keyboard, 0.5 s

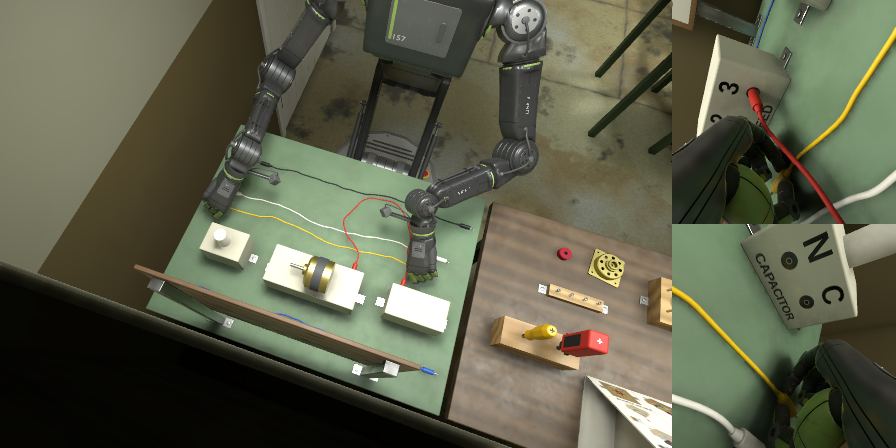R -319 1058 475, -44 88 16, -33 0 -94, 1, tips 18 34 106, 19 58 107, 7 43 72, -10 40 65, -21 40 58. L 269 1057 279, 44 88 -16, 34 0 94, 2, tips 17 -34 106, 18 -58 107, 6 -43 74, -10 -41 65, -22 -40 59. Base. Camera 1057, 2 93 37, 100 -2 0

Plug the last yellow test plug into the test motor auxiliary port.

R> d6 r15 w12 x1 thumb 0 3 -1 index 0 -2 0 middle 0 0 -4 ring 0 0 -4 little 0 0 -3 L> d3 r15 w13 x2 thumb 0 -2 -1 index 1 2 -1 middle 0 0 -4 ring 0 0 -4 little 1 0 -4
